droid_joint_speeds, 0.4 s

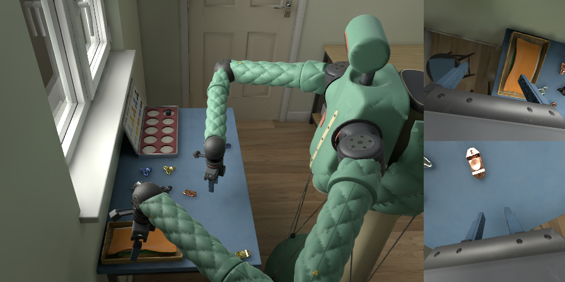R joints 78 26 -98 120 73 -84 107, 556 56 77, 0 0 -100, -19 -98 0, 42. L joints 73 71 -74 111 73 -81 51, 748 476 212, 26 5 -97, 20 -98 0, 110. Torso joints 634. Base. Camera 427 1175 1217, 10 -77 -63, -99 -14 2

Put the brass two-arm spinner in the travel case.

[-0.01, -0.38, -0.03, -0.06, -0.01, -0.04, -0.04, 0.60, 0.00, 0.00, 0.00, 0.00, 0.00, 0.00, 0.00, 0.00, 0.001, 0.000, 0.000, 0.000]
